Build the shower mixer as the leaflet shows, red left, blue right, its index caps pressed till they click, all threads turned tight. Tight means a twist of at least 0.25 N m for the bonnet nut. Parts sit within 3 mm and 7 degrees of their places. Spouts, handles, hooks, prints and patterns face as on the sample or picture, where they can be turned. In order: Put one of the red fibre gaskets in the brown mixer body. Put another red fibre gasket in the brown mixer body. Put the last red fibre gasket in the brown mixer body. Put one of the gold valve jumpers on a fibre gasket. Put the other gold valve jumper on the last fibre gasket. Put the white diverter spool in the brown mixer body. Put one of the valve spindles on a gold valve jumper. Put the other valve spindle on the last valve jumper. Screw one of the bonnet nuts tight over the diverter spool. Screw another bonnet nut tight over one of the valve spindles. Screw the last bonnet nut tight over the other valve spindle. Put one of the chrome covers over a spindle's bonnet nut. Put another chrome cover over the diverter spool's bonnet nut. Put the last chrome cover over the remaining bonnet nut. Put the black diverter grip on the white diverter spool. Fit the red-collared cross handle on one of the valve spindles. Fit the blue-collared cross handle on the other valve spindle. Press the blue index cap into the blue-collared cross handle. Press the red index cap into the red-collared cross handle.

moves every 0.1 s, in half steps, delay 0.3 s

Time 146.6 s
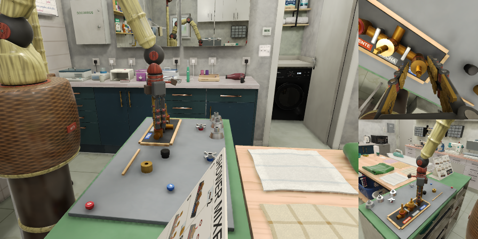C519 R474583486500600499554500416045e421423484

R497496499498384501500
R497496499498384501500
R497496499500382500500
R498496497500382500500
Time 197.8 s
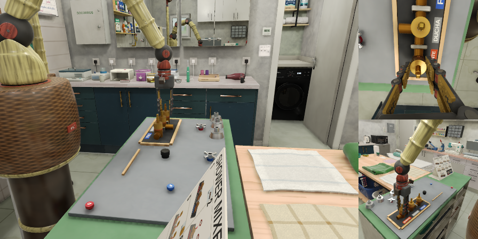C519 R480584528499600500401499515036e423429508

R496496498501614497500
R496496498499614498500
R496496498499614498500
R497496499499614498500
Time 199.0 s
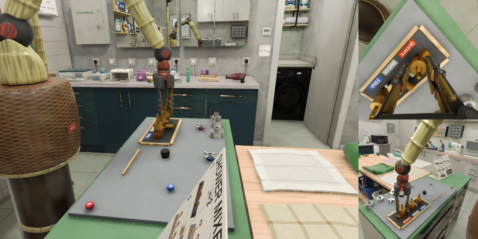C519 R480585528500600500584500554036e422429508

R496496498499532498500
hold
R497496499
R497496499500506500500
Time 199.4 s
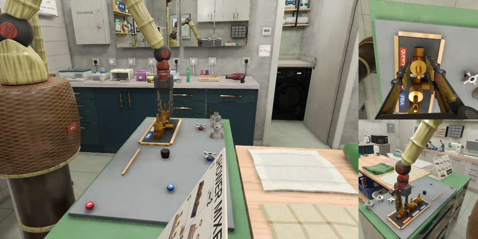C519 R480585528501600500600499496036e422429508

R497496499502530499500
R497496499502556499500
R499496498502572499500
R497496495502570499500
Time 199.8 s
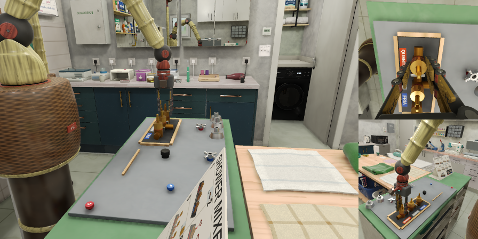C519 R480585528500600499600500492036e422429508

R496496498502546499500
hold
hold
hold
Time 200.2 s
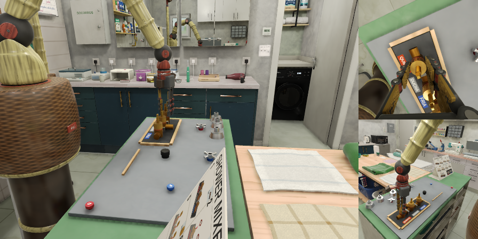C519 R480585528500600500587500450036e422429508

R497496499500502500510
hold
hold
hold
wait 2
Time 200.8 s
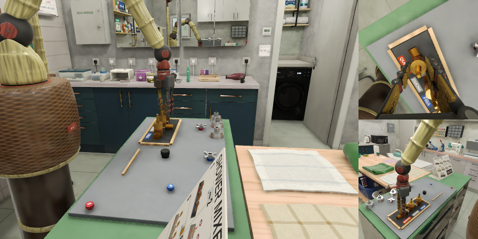C519 R480585528500600500585500447036e422429508

hold
R499496498
hold
hold
hold
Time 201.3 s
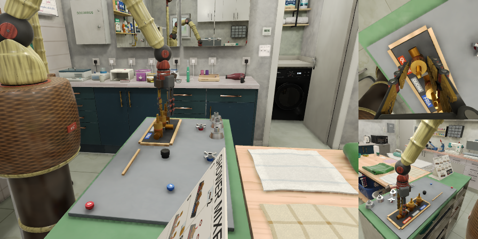C519 R480585528500600500584500446046e422429508

R496484498
R496466498
R500438500
R504418500500496500492
R528408505500488500500
R551416508500480500500
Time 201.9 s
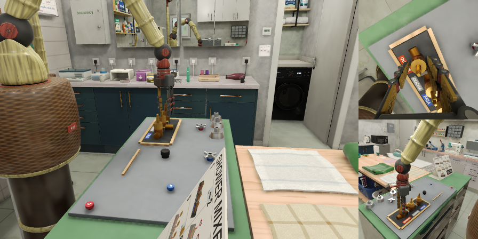C519 R480582528500600500584500446046e421427507

R577450513498470501500
R593488518498464501500
R599520519500462500500
R599530519502462499500
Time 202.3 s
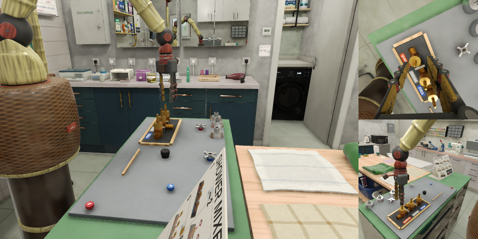C519 R486565529501600500588500453045e417419505

R593532518501462497500
R593530518501462497500
R594530519501460497500
R596532518501460497500
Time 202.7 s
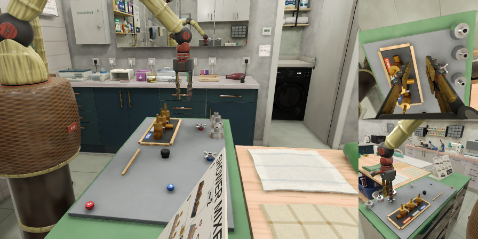C519 R506567533499600500597501477037e428430508

R595534517501462497500
R590536515501466497500
R573532513501472497500
R557528511501476497500
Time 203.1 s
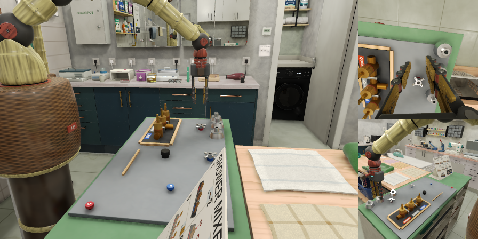C519 R526574537499600500600501505037e440449510

R534522506501484497500
R514516501501492497500
R502506499
hold
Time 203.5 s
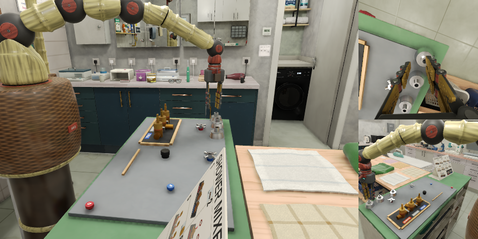C519 R543581540499600500596501526037e449471512

hold
R497504499
R497512499
R496524498
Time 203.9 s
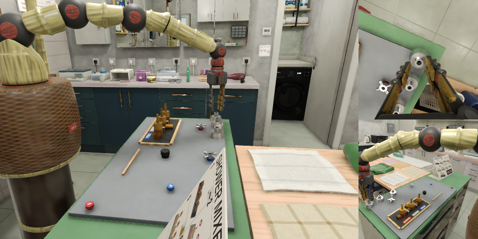C519 R545584541500600500595500530037e450477512

R496526498500500500479
R495524496
R496512498
R496502498
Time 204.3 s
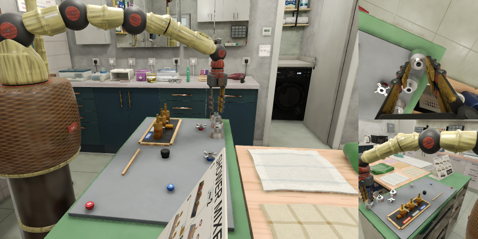C519 R546587541500600500596500530037e450480512

Re505522501
hold
hold
hold
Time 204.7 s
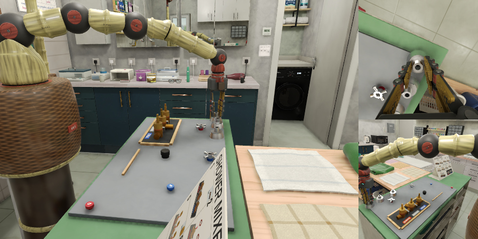C519 R546592541499600500596501530027e451485513

R494494497501500497492
hold
R494494497500500500500
hold
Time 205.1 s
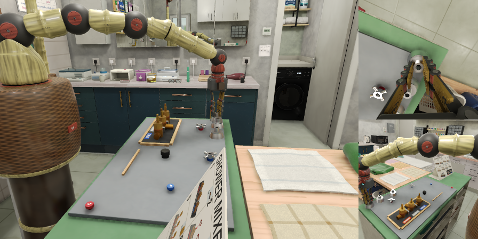C519 R546592541499600500596501530021e451484513

hold
R489484497500498500500
R481470495500496500504
R463450492502488499500
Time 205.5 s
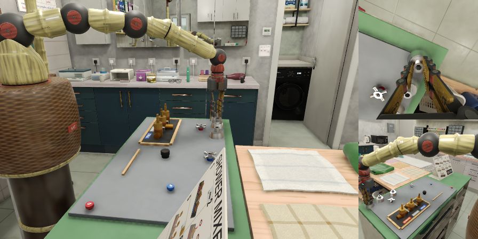C519 R546592541500600500596500530021e451483513

R442440487500482500500
R423434482500476500500
R410436480498470501500
R403440480499468503500
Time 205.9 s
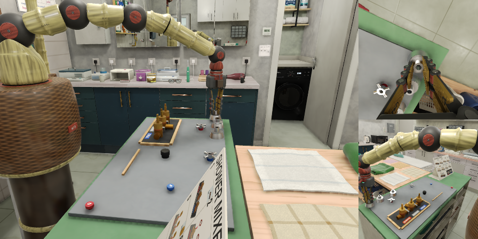C519 R543587540500600500594500533021e449473512

R400442479499466503500
R399444478499466503500
R396444477499464503500
R396446477499464503500
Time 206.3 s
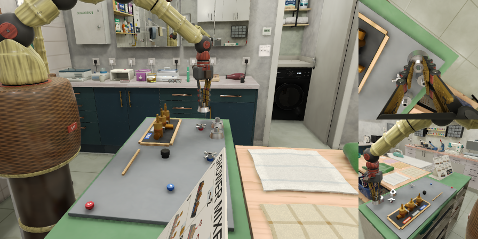C519 R526575537501600500586499551021e440447510

R397450479499466503500
R402458478499468503500
R406466481499468503500
R416482482499470503500
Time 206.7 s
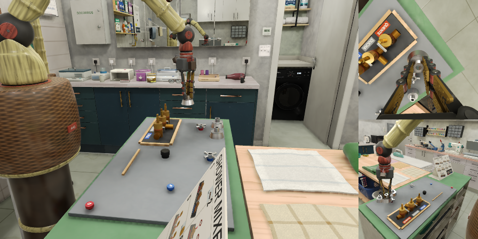C519 R505564533501600500571499571021e426426507

R429502486499476503500
R453514490499484503500
R476520495
R494512497
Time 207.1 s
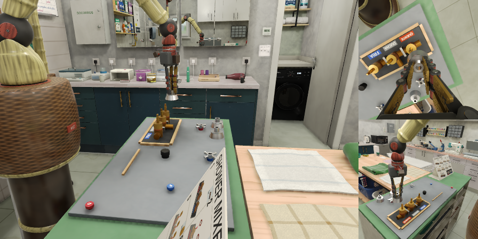C519 R486558529501600500553499585021e414414504

R498504497500498500500
hold
hold
hold
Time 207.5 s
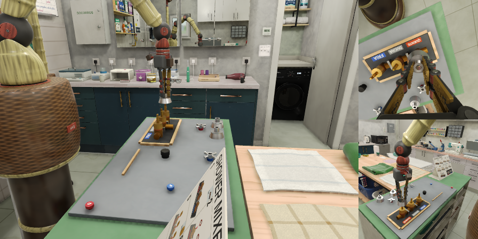C519 R480562528500600500547500588021e413414504

hold
R499506498
R499518498
R499532498
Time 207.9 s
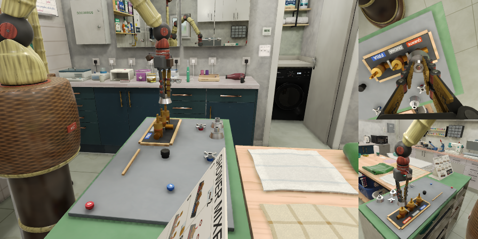C519 R480561528500600500546500589021e413414504

R499538498
R497540499
R496536498
R497534499
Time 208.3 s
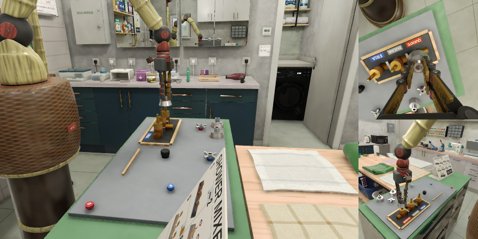C519 R481565528500600500546500589021e415416505

R499534498
R496528498
R496518498
R496506498
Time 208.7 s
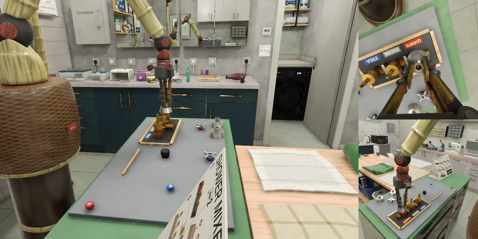C519 R481574528500600500546500589021e419421506

hold
hold
R496500498500500500512
hold
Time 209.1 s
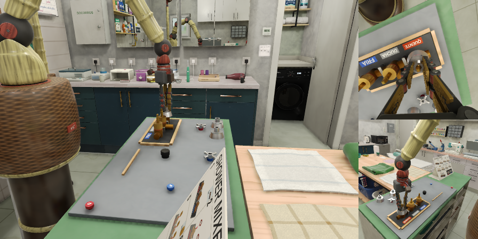C519 R481578528500600500546500589021e421424507

hold
hold
hold
hold
hold
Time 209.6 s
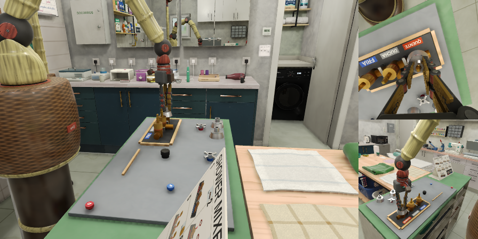C519 R481578528500600500546500589021e421424507

hold
hold
hold
R496486498
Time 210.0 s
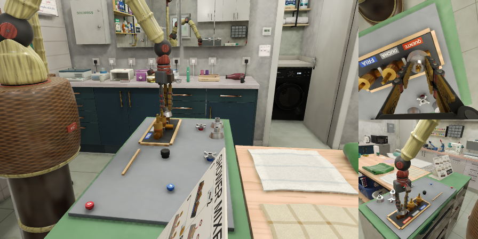C519 R481579528500600500546500589033e421424507

R499474498
R514454496500498500500
R533448493500496500504
R567462489500490500500
R591490486500486500500
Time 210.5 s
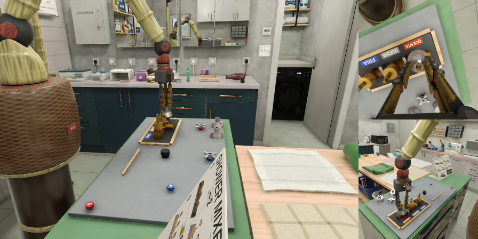C519 R481577528500600500546500589033e420423507

R604512484500484500500
R605518485499484498500
R602516485499482498500
R598516485501482497500
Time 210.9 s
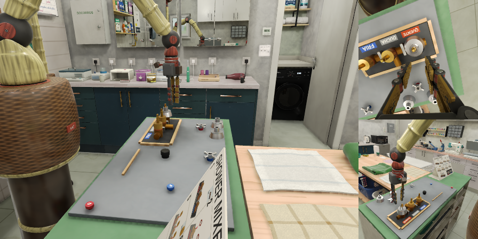C519 R493570526500600500540500592036e424424505

R598516485501484497500
R599518484501484497500
R598518485501484497500
R587520487501486497500
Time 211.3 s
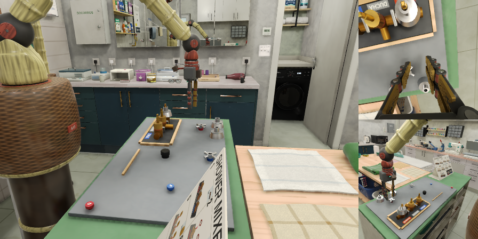C519 R515575523499600500529500596037e435438503

R572520488499488498500
R554518490499492498500
R531516494501494497500
R514510496
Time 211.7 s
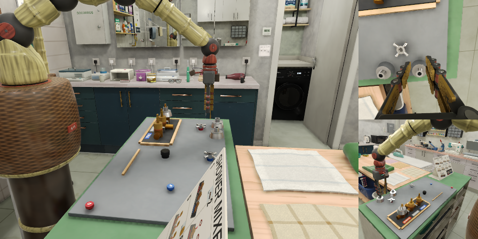C519 R535580520499600500518500598037e446455502

R503504498
hold
R496498498499500498500
hold
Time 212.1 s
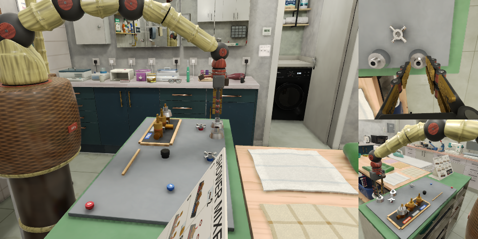C519 R544584519499600500513500599037e450466501

hold
R496504500
R495512499
R496522498
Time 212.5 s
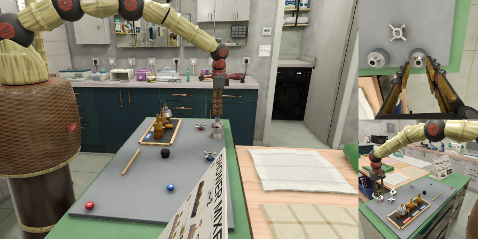C519 R544584519500600500513500599037e450467501

R498526497500500500479
R496522498
R496514498
R497502499
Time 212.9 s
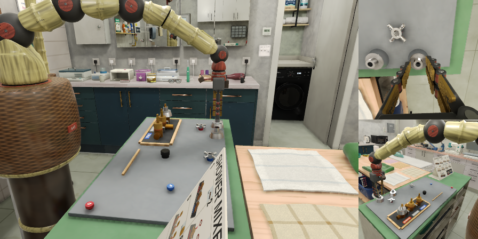C519 R544587519500600500513500599037e451469501

Re508516502
hold
hold
hold
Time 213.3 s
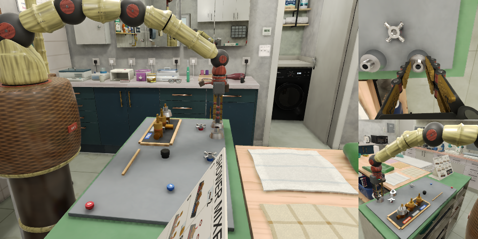C519 R544591519500600499513501599033e451472501

hold
R495484499502500499492
R489472497
R475450493
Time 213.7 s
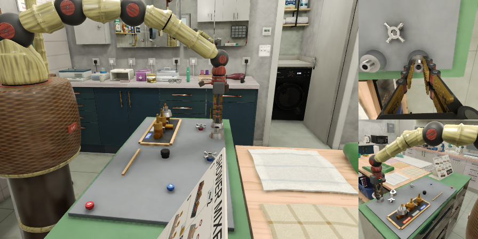C519 R544591519500600499513501599021e452472502

R453438490
R435428487500500500504
R417432484
R408438481
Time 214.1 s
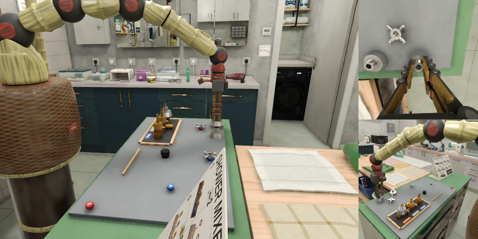C519 R542587519500600500513500599021e450465501

R406444481
R406450481
R403454480
R401454481
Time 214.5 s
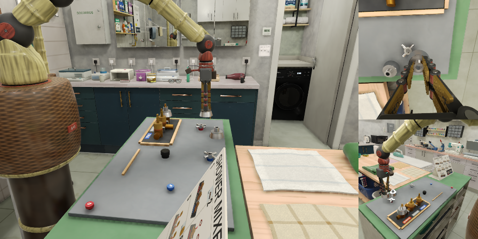C519 R527574516501600500513500599021e441442499

R401454481
R404458482
R408464481
R411474482
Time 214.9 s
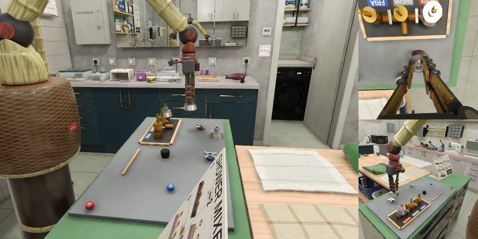C519 R508564512501600500513500599021e428425497

R417484484
R429498486
R445512488
R468520493
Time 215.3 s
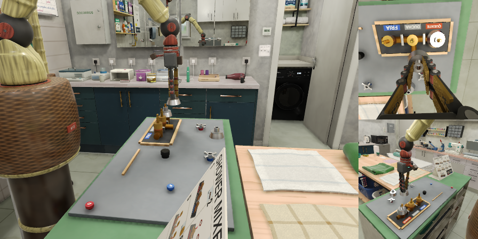C519 R489557509501600500513500599021e415412495

R486518496
R496508498
hold
hold
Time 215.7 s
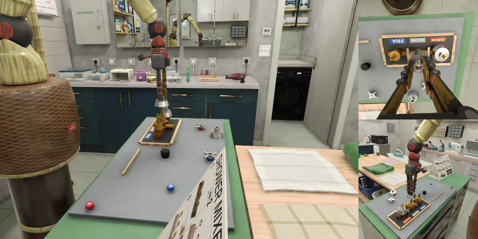C519 R477559507500600500513500599021e411409494

hold
hold
hold
R499508498
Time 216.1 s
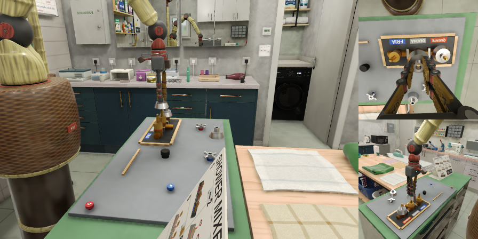C519 R477561507500600500513500599021e411410494

R499520498
R499532498
R499538498
R497540499
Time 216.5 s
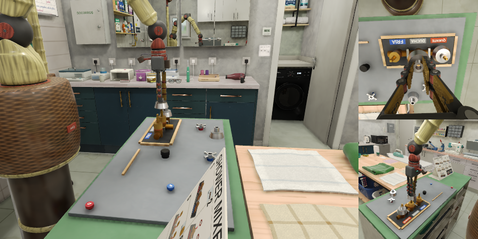C519 R477562507500600500513500599021e412410494

R496538498
R496536498
R496536498
R499526498
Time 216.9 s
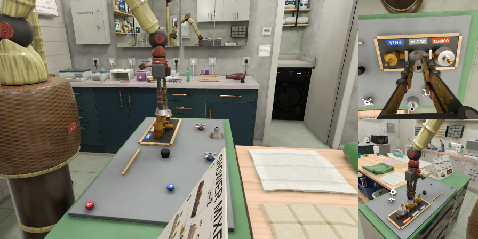C519 R478570507500600500513500599021e416415495

R499518498
hold
R496502498
hold
